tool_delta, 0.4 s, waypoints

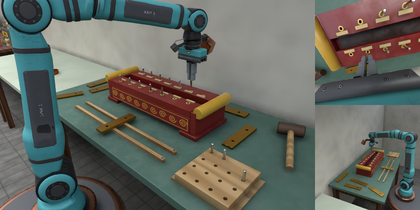R 129 343 968, 0 100 0, -69 0 72, 7. Camera 1280, -1 43 90, 100 3 0

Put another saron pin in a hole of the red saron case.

R500501504500499500493
